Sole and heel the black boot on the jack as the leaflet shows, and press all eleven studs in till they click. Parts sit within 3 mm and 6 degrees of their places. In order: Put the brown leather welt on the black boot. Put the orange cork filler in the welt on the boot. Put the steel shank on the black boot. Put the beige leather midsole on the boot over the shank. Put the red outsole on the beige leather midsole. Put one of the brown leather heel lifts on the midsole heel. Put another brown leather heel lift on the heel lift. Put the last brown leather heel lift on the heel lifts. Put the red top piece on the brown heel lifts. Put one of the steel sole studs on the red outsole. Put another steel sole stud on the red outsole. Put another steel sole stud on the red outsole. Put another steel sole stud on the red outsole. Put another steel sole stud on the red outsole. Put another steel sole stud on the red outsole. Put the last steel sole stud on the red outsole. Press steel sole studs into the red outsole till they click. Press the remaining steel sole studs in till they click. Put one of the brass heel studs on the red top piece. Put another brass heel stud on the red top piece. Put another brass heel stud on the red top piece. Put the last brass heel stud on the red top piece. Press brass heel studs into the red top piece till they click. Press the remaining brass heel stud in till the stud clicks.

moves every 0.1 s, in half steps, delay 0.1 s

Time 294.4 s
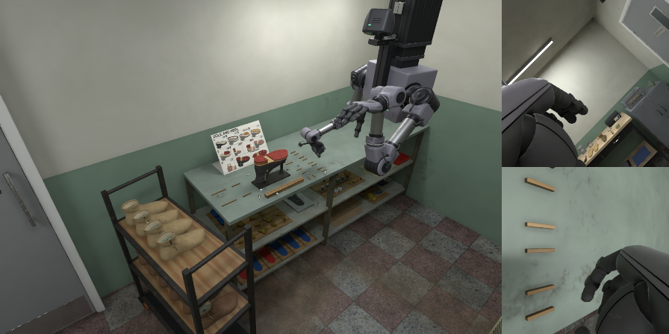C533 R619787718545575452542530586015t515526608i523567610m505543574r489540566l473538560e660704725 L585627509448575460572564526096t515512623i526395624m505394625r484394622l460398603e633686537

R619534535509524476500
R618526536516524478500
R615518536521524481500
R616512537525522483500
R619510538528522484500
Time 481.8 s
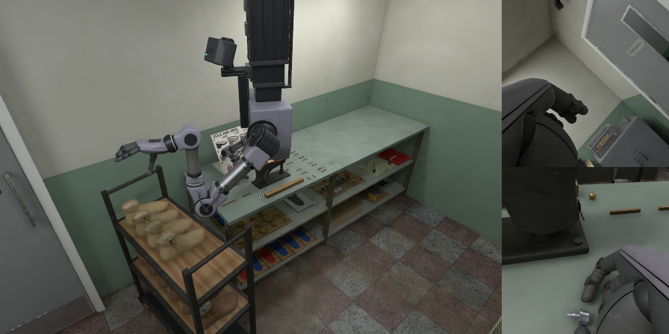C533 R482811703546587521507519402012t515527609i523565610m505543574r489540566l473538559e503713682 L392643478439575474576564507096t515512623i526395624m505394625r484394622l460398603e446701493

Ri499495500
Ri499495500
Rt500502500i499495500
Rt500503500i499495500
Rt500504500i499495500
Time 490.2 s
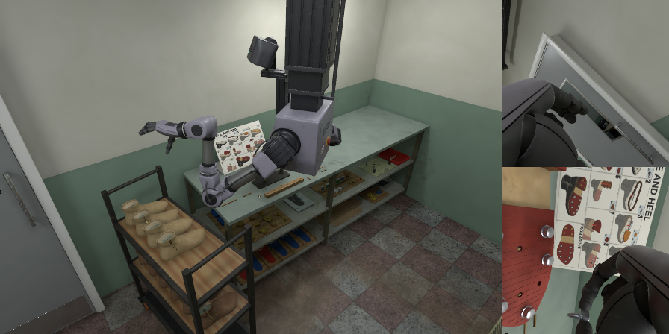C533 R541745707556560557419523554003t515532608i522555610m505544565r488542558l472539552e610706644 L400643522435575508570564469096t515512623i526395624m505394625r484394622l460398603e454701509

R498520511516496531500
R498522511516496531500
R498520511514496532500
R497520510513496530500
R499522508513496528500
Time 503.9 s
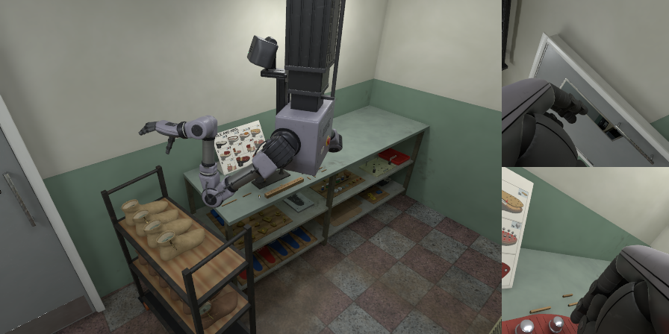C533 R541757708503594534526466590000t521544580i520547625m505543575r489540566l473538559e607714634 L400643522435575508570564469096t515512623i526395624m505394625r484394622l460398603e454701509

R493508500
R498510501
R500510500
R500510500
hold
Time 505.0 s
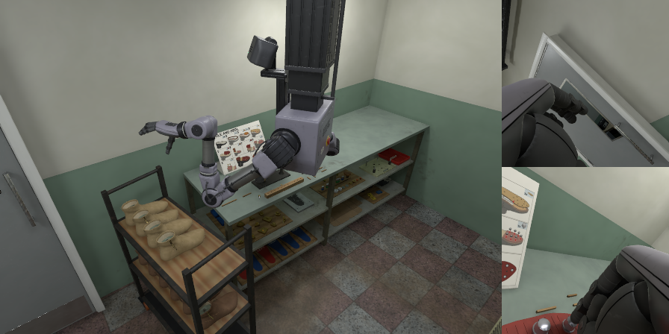C533 R539758708503594535526466590000t521544580i520547625m505543575r489540566l473538559e605716633 L400643522435575508570564469096t515512623i526395624m505394625r484394622l460398603e454701509

R500488500
hold
hold
hold
R492502496
R484502492
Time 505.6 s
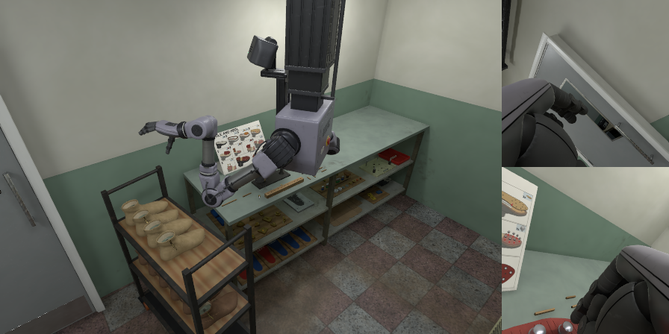C533 R539756708503594535526466590000t521544580i520547625m505543575r489540566l473538559e606715634 L400643522435575508570564469096t515512623i526395624m505394625r484394622l460398603e454701509

R473502488
R468500487
R470502487
R476506488
R485508494
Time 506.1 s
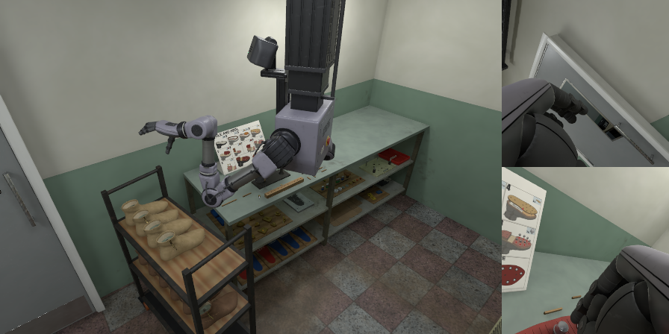C533 R533756705503594534526466590000t521544580i520547625m505543575r489540566l473538559e599720629 L400643522435575508570564469096t515512623i526395624m505394625r484394622l460398603e454701509

R493510498
R500510500
R500510500
R500508500
R500508500
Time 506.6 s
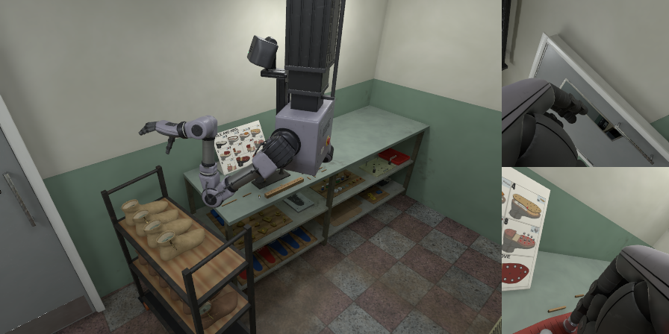C533 R531758704503594535526466590000t521544580i520547625m505543575r489540566l473538559e596722626 L400643522435575508570564469096t515512623i526395624m505394625r484394622l460398603e454701509

hold
hold
R502500499
R502494499
R502488499
R500484500
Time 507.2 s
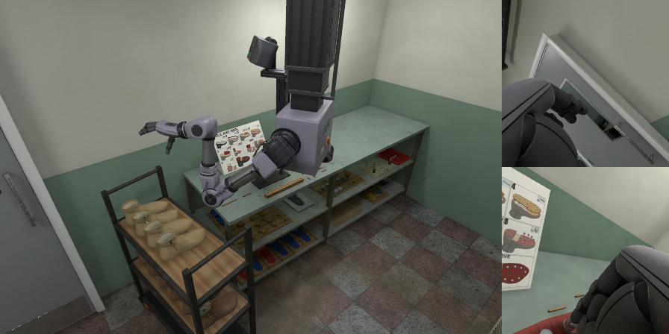C533 R531758704503594535526466590000t521544580i520547625m505543575r489540566l473538559e596722627 L400643522435575508570564469096t515512623i526395624m505394625r484394622l460398603e454701509

R500488500
hold
R500500500
hold
R497500500
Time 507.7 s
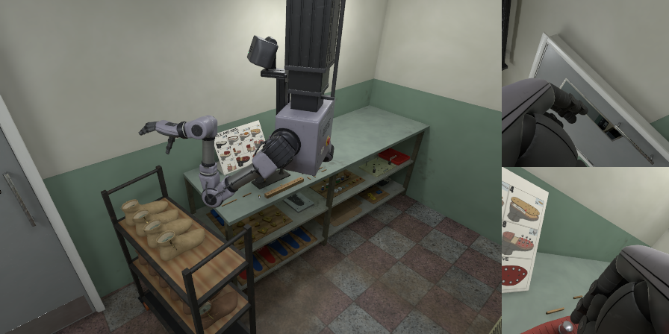C533 R531756704503594535526466590000t521544580i520547625m505543575r489540566l473538559e597722627 L400643522435575508570564469096t515512623i526395624m505394625r484394622l460398603e454701509

R494500495
R486500488
R477500480
R471502475
R472504476
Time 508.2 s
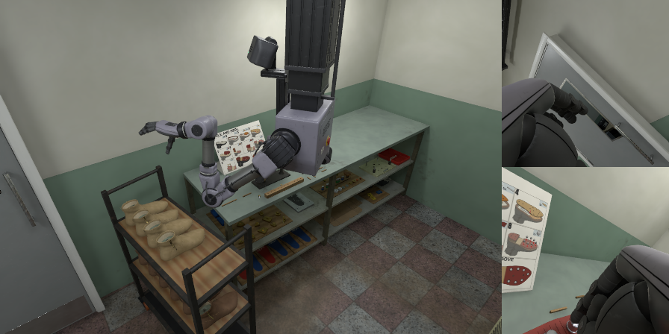C533 R527756700503594535526466590000t521544580i520547625m505543575r489540566l473538559e591725623 L400643522435575508570564469096t515512623i526395624m505394625r484394622l460398603e454701509

R477506480
R487508490
R495510496
R500510500
R500510500
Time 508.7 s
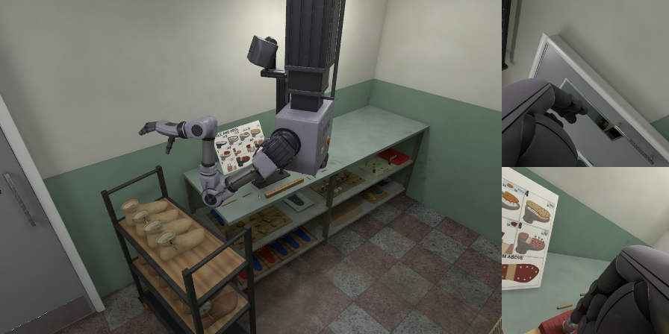C533 R524758698503594535526466590000t521544580i520547625m505543575r489540566l473538559e587727619 L400643522435575508570564469096t515512623i526395624m505394625r484394622l460398603e454701509

R499508498
R500508500
R502508499
R502506499
R502500499499500498500
R502494499
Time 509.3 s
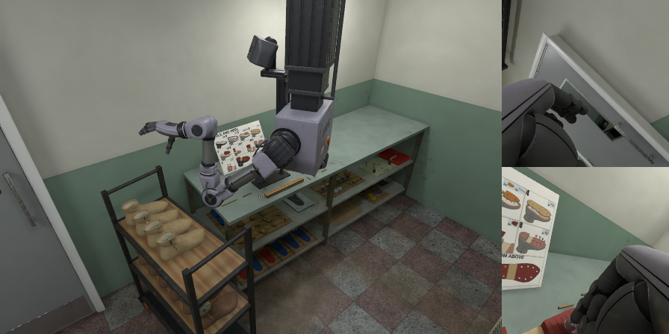C533 R524759698503594535526466590000t521544580i520547625m505543575r489540566l473538559e587728618 L400643522435575508570564469096t515512623i526395624m505394625r484394622l460398603e454701509

R500488500
R500484500
R500488500
hold
hold
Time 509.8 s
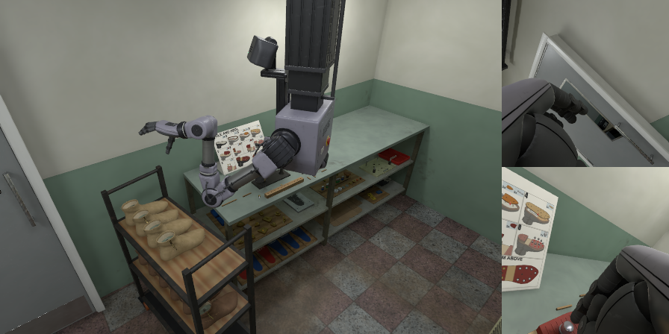C533 R524756698503594535526466590000t521544580i520547625m505543575r489540566l473538559e587727619 L400643522435575508570564469096t515512623i526395624m505394625r484394622l460398603e454701509

hold
R504500492
R512500483
R519502473
R525502466
R527500459
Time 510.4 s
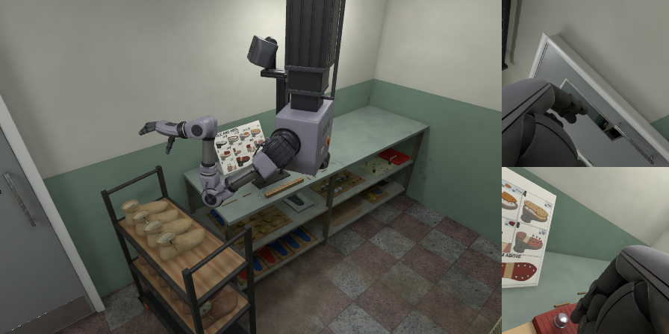C533 R526756695504594534526466590000t521544580i520547625m505543575r489540566l473538559e590727617 L400643522435575508570564469096t515512623i526395624m505394625r484394622l460398603e454701509

R529500458
R525502463
R519504473
R511508484
R505512494
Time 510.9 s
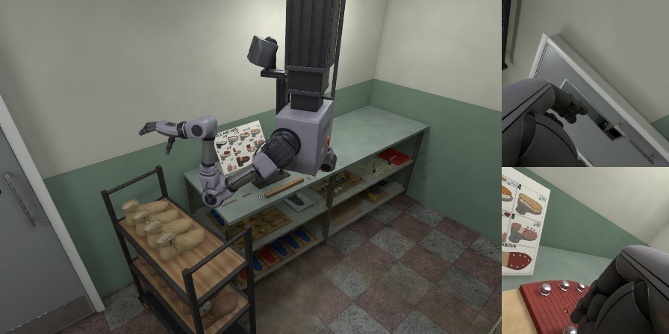C533 R532756685503594535526466590000t521544580i520547625m505543575r489540566l473538559e597726608 L400643522435575508570564469096t515512623i526395624m505394625r484394622l460398603e454701509

R502512499
R500510500
R500508500
R500508500
hold
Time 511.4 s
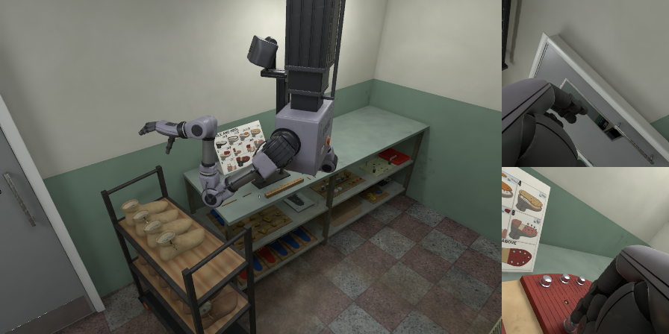C533 R533759685503594535526466590000t521544580i520547625m505543575r489540566l473538559e597726607 L400643522435575508570564469096t515512623i526395624m505394625r484394622l460398603e454701509

hold
R500500497
R500492497
R500488500
R500484503
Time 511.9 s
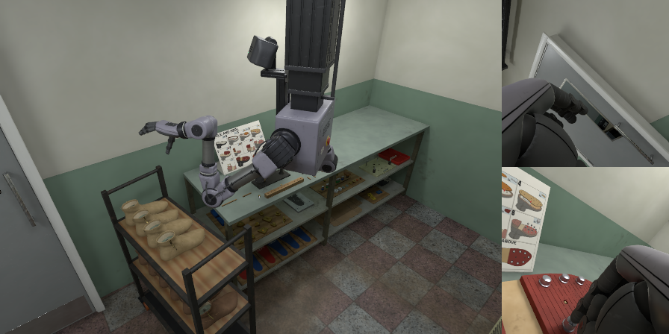C533 R533758684503594534526466590000t521544580i520547625m505543575r489540566l473538559e597726607 L400643522435575508570564469096t515512623i526395624m505394625r484394622l460398603e454701509

hold
R500494500
hold
hold
R508500504
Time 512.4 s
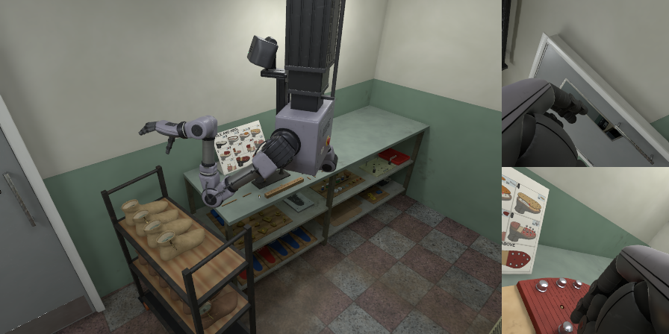C533 R533756684504594534526466590000t521544580i520547625m505543575r489540566l473538559e598726608 L400643522435575508570564469096t515512623i526395624m505394625r484394622l460398603e454701509

R516502508
R528502514
R534502515
R534502515
R530504513
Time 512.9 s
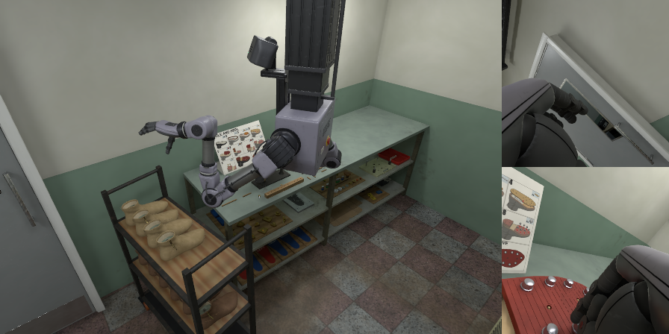C533 R539756687503594534526466590000t521544580i520547625m505543575r489540566l473538559e604723612 L400643522435575508570564469096t515512623i526395624m505394625r484394622l460398603e454701509

R518508507
R508510504
R500512500
R500510500
R500508500
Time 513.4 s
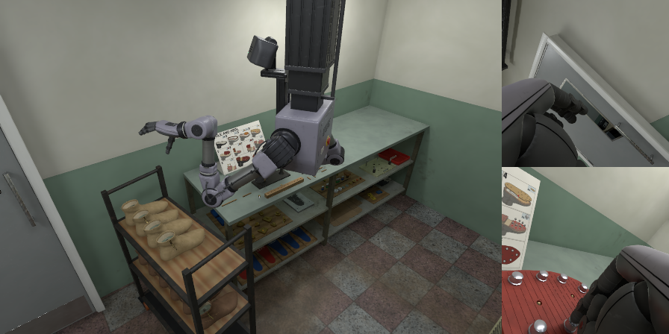C533 R542758689503594535526466590000t521544580i520547625m505543575r489540566l473538559e608720615 L400643522435575508570564469096t515512623i526395624m505394625r484394622l460398603e454701509

R502508499
hold
hold
R502500499
R502494499
R500486500
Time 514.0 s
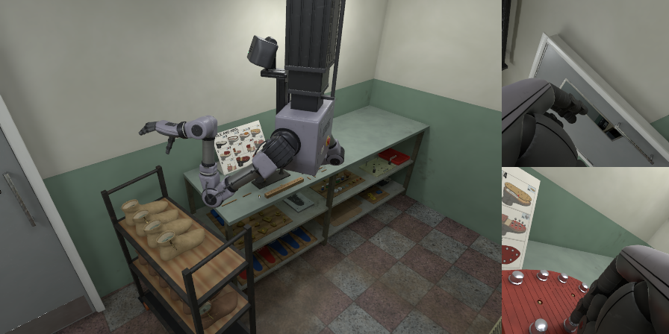C533 R542758688503594535526466590000t521544580i520547625m505543575r489540566l473538559e608720614 L400643522435575508570564469096t515512623i526395624m505394625r484394622l460398603e454701509

R500484500
R500490500
R500496500
hold
hold
R505500506
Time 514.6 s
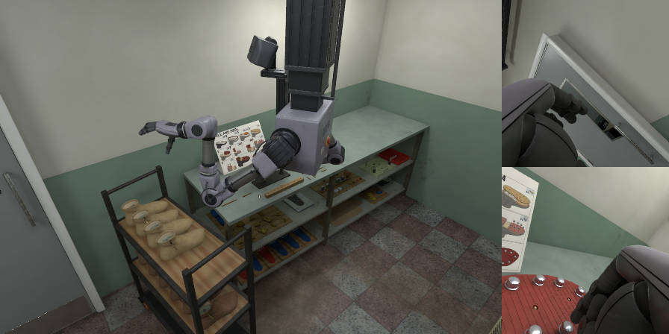C533 R542756688504594534526466590000t521544580i520547625m505543575r489540566l473538559e609719616 L400643522435575508570564469096t515512623i526395624m505394625r484394622l460398603e454701509

R511500514
R518500524
R521500527
R519502525
R519506521
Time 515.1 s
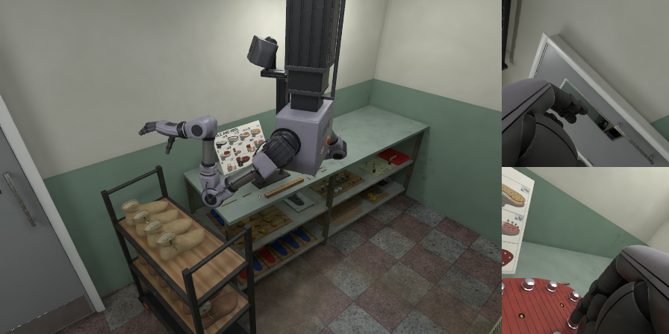C533 R546756693503594534526466590000t521544580i520547625m505543575r489540566l473538559e613715622 L400643522435575508570564469096t515512623i526395624m505394625r484394622l460398603e454701509

R511508514
R505510506
R500510500
R500510500
R500508500
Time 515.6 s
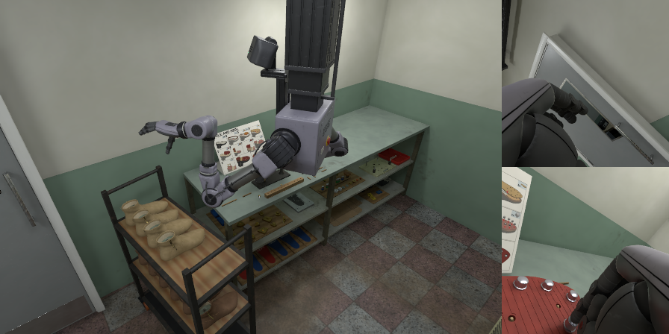C533 R547758696503594535526466590000t521544580i520547625m505543575r489540566l473538559e615713625 L400643522435575508570564469096t515512623i526395624m505394625r484394622l460398603e454701509

R502508499
hold
hold
R502500499
R502494499
R500486500
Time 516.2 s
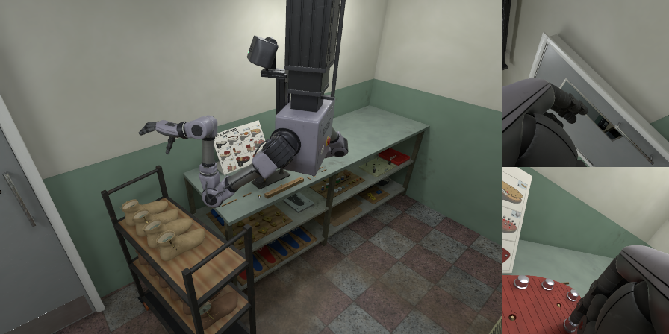C533 R548758696503594535526466590000t521544580i520547625m505543575r489540566l473538559e615713625 L400643522435575508570564469096t515512623i526395624m505394625r484394622l460398603e454701509

R500484500
R500490500
R500496500
hold
hold
R500492500
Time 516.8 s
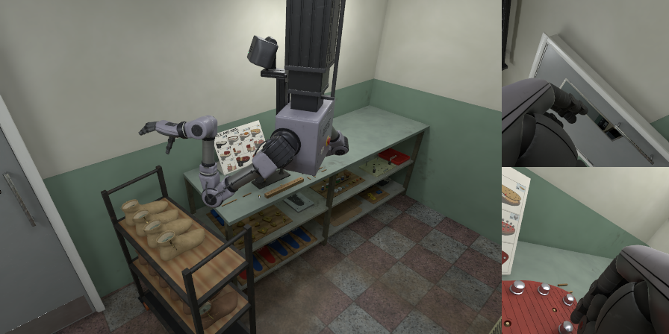C533 R548756696504594534526466590000t521544580i520547625m505543575r489540566l473538559e616711627 L400643522435575508570564469096t515512623i526395624m505394625r484394622l460398603e454701509

R500482500
R500474500
R500472500
R500482500
hold
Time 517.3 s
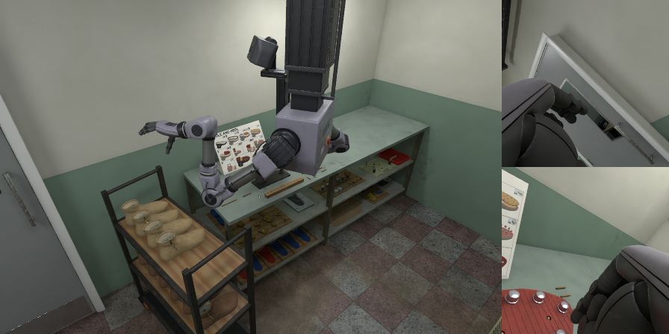C533 R548751696503594534526466590000t521544580i520547625m505543575r489540566l473538559e618708631 L400643522435575508570564469096t515512623i526395624m505394625r484394622l460398603e454701509

hold
hold
Rt500500502i500503501
Rt499499515i501517504
Rt497483537i503537504
Rt495455541i504545501
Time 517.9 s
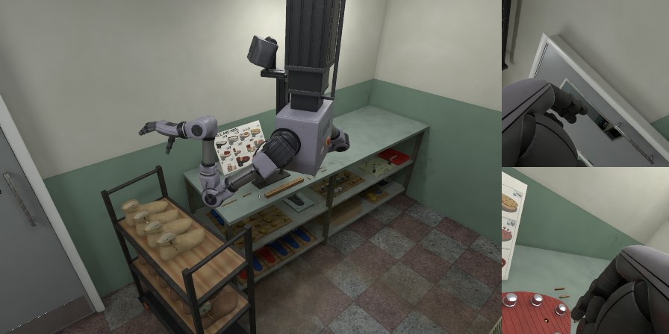C533 R548751696504594534526466590000t520544589i521555627m505543575r489540566l473538559e618708631 L400643522435575508570564469096t515512623i526395624m505394625r484394622l460398603e454701509

Rt496448527i504541497
Rt498460508i503529495
Rt499481499
Rt499493499
hold
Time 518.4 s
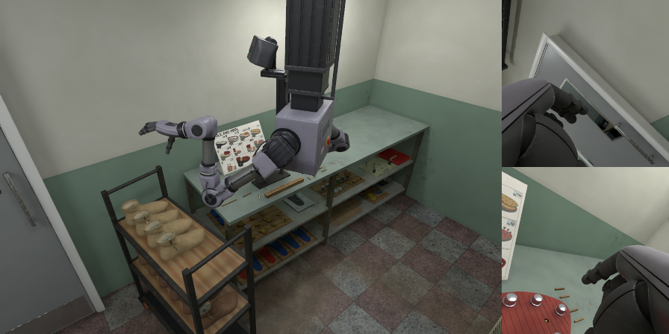C533 R548751696504594534526466590069t516490624i526603625m505543575r489540566l473538559e618708631 L400643522435575508570564469096t515512623i526395624m505394625r484394622l460398603e454701509

hold
Rt500499500
R499502496500496500500t500507501i500497501
R497510480499484498500t500511501i499494501
R497520460498472494500t500512501i499491501
R496530442498460491500t500511501i499490500
R495536431497450490500
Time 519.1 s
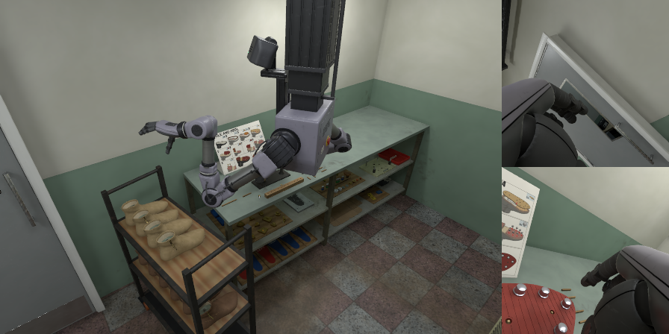C533 R547753690502594534512466593055t515498624i525594628m505543575r489540566l473538559e622708624 L400643522435575508570564469096t515512623i526395624m505394625r484394622l460398603e454701509

R492542420496440488500t500503499
R489544420496434485500t500500497i500498497
R490546424496432485500t500504493i500494493
R490548430495430486500t500508489i499491489
R488546441495432486500t500510485i499490486
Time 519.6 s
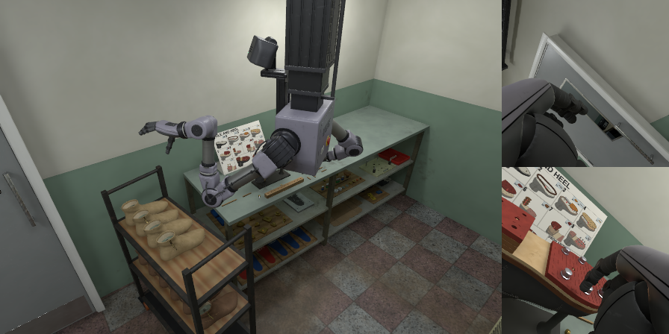C533 R545763672497595532463469588045t515506623i524587624m505543575r489540566l473538559e630703610 L400643522435575508570564469096t515512623i526395624m505394625r484394622l460398603e454701509

R487546450495432486500t500510489i499491490
R487546462495434486500t500510494i499491495
R487544472495434486500t500510498i499491499
R485540484494438489500t500505499i499495499m500500499r500500499
R486536491494446489500t500499500i500499500r500499500
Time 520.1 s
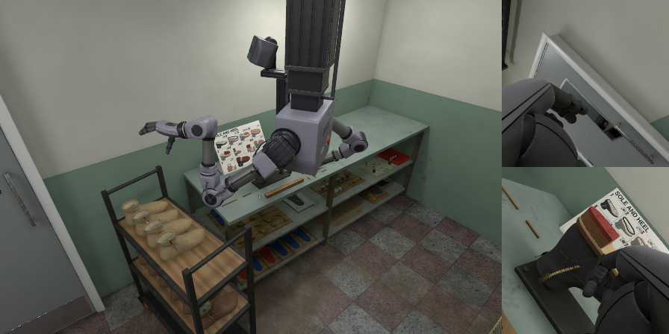C533 R541775660493596525417480552021t515521609i523571610m505543575r489540566l473538559e634698612 L400643522435575508570564469096t515512623i526395624m505394625r484394622l460398603e454701509

R486534498496450488500t500501500i500498500
R484534502497450490500
R485536507497446490500i500496499r500501500
R484538512498442487500t500499500i500499500r500501500
R484538515496440485500t500501499i500498499
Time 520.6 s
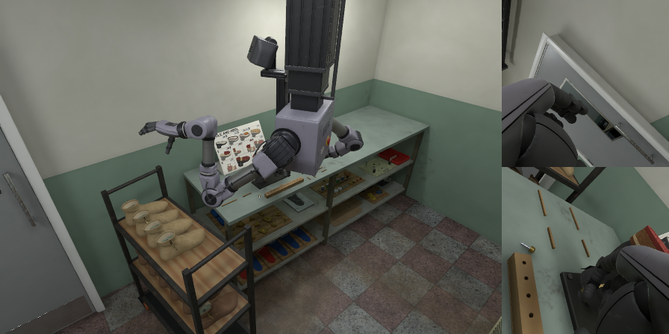C533 R538784660492598519401490510016t515524608i523567610m505543574r489540566l473538559e630700621 L400643522435575508570564469096t515512623i526395624m505394625r484394622l460398603e454701509

R482534516495446486500t500501500i500501500
R485528514497458490500
R492520509497470492500
R496512505496480495500
R498506504
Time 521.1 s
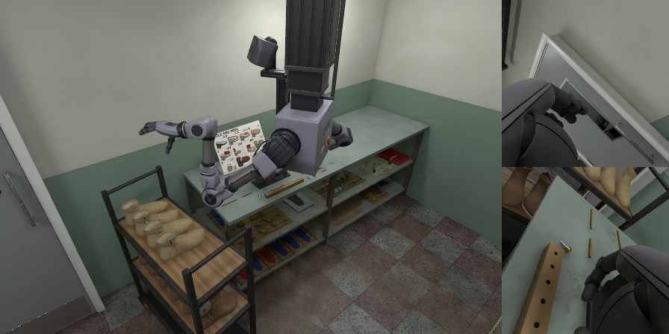C533 R534792663494599514405499469015t516525608i523567609m505543574r489540566l473538559e621702635 L400643522435575508570564469096t515512623i526395624m505394625r484394622l460398603e454701509

R498502501
hold
hold
R508520511501498502500t500498500i500502500
R517540519501496504500
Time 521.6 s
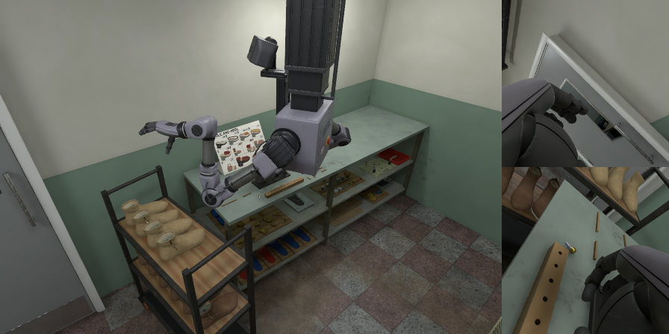C533 R534793663495599513406499465015t516525608i523567609m505543574r489540566l473538559e620703637 L400643522435575508570564469096t515512623i526395624m505394625r484394622l460398603e454701509

R521554524500496507500
R521558524500498507500
R515554519500498507500
R510544513
R505530506
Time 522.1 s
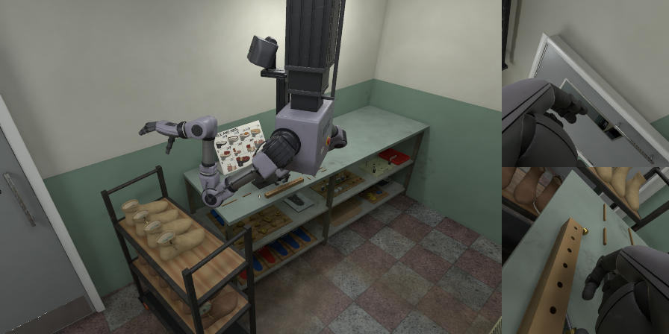C533 R538807669488598513408494462018t515523608i523569609m505543574r489540566l473538559e614708637 L400643522435575508570564469096t515512623i526395624m505394625r484394622l460398603e454701509

R502520503
R500510500
hold
hold
hold
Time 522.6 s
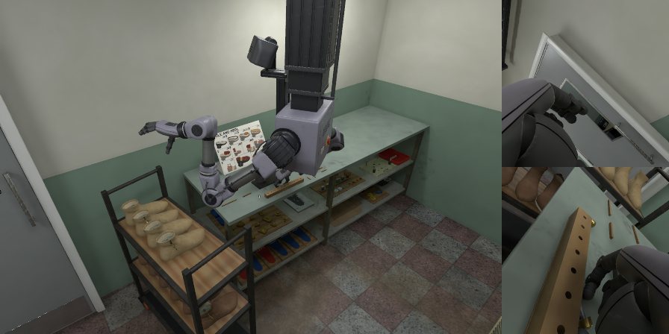C533 R538810669489598513408494462018t515523608i523569609m505543574r489540566l473538559e612710636 L400643522435575508570564469096t515512623i526395624m505394625r484394622l460398603e454701509

R501502502
R501504502
R501506502
hold
hold
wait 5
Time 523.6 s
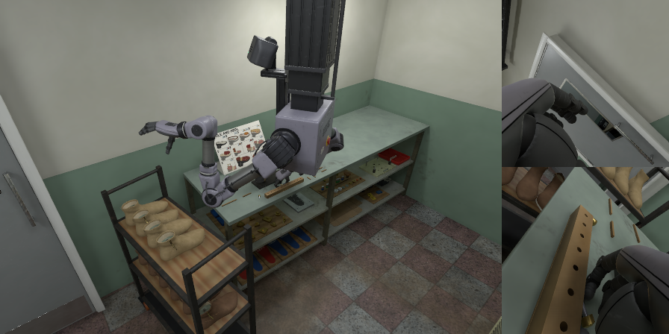C533 R539811670489598513408494462018t516523608i523569609m505543574r489540566l473538559e611710636 L400643522435575508570564469096t515512623i526395624m505394625r484394622l460398603e454701509

hold
R499500498t500503501i500497501
Rt500505500i500496500
Ri500495500
R497500500t500503500i500495500
R496500498i500495500
Rt500501500i500496500
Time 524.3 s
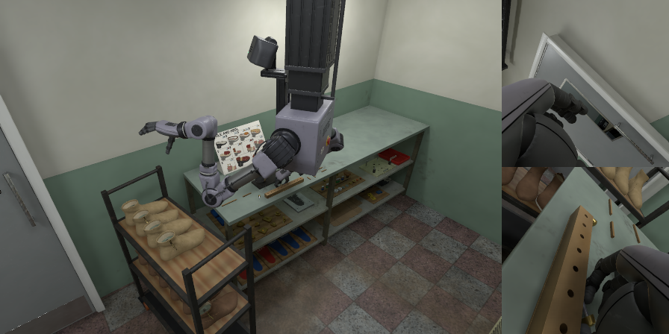C533 R538811669489598513408494462010t516528608i522563610m505543574r489540566l473538559e611710636 L400643522435575508570564469096t515512623i526395624m505394625r484394622l460398603e454701509

R499500498t500502500
R499500498t500503500
Rt500499500
Rt500501499i500497499m500500499r500500498l500500499
Rt500501499m500500497r500500497l500500498
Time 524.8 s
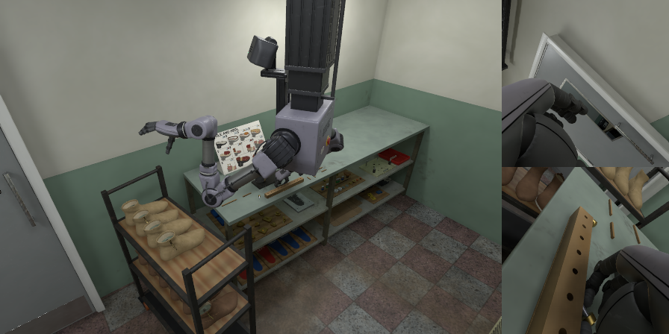C533 R538811669489598513408494462007t516530608i522560609m505543574r489540566l473538559e611711635 L400643522435575508570564469096t515512623i526395624m505394625r484394622l460398603e454701509

Rr500500497l500500497
Rt500502500m500500497r500500497
Rm500500497l500501498
Rr500501498
Rt500499500i500502500m500501500r500501500
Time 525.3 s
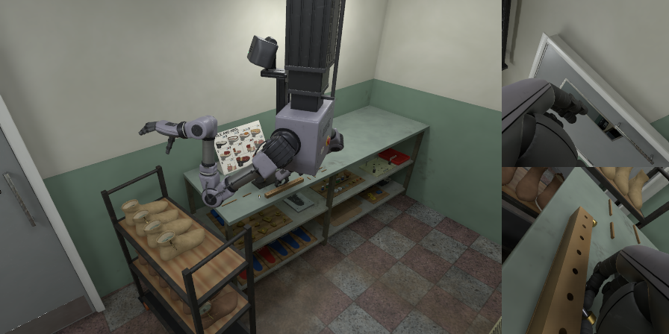C533 R538811669489598513408494462004t516532608i522558609m505544569r489540562l473538556e611711635 L400643522435575508570564469096t515512623i526395624m505394625r484394622l460398603e454701509

R500498500t500497501i500505501m500500503r500500503l500499502
R498498501503504500500t500496501i501507501m500500505r500499505l500499504
R500498503507508502500
R500500503510512503500
R500500503511514502500m500500501
